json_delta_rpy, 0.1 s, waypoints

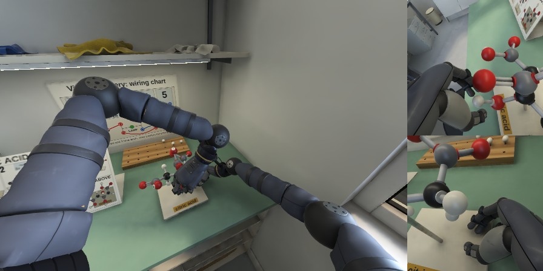R 511 231 36, -57 45 -68, 72 68 -15, 21, tips 15 28 124, 24 65 125, 6 65 125, -10 41 66, -22 39 60. L 395 209 175, 11 16 -98, 90 -44 3, 30, tips 14 -24 124, 24 -69 125, 6 -69 125, -10 -41 61, -22 -40 55. Base. Head 22 33. Camera 129 31 591, 78 31 -54, 37 -93 0

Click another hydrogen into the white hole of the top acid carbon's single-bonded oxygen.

{"right": {"position": {"x": -4.0, "y": -2.2, "z": -19.5}, "rotation": {"roll": -1.5, "pitch": 0.7, "yaw": 0.5}, "grip": 0.32, "thumb": {"thumb_x": 0.0, "thumb_y": -0.4, "thumb_z": 0.3}, "index": {"index_x": 0.1, "index_y": 0.2, "index_z": 0.0}, "middle": {"middle_x": -4.0, "middle_y": 18.4, "middle_z": 6.0}, "ring": {"ring_x": 0.0, "ring_y": 0.0, "ring_z": 0.1}, "little": {"little_x": 0.2, "little_y": 0.0, "little_z": 0.1}}, "left": {"position": {"x": 2.2, "y": -5.2, "z": 25.7}, "rotation": {"roll": -0.1, "pitch": 0.4, "yaw": 0.0}, "thumb": {"thumb_x": 0.1, "thumb_y": 0.4, "thumb_z": 0.0}, "index": {"index_x": 0.0, "index_y": -0.2, "index_z": 0.0}, "middle": {"middle_x": -0.4, "middle_y": -0.5, "middle_z": 0.0}, "ring": {"ring_x": 0.0, "ring_y": 0.2, "ring_z": 2.6}, "little": {"little_x": 1.1, "little_y": 1.1, "little_z": 4.6}}, "head": {"pan": -0.2, "tilt": 0.0}}
